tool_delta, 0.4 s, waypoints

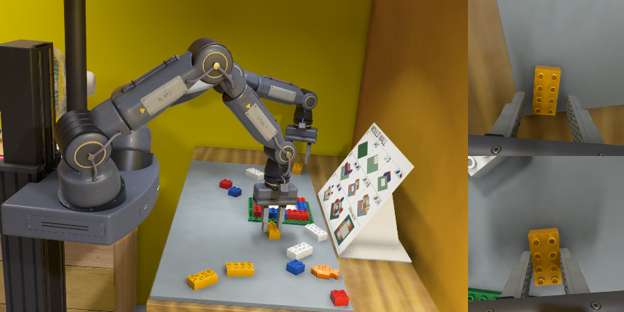R 148 633 1305, 0 100 0, -98 0 -22, 31. L 280 605 1826, 0 100 0, -97 0 24, 48. Base. Camera 666, 2 32 95, 100 -7 0

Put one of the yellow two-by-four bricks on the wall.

R488483468500500500487 L501500500500501499500 B500500500
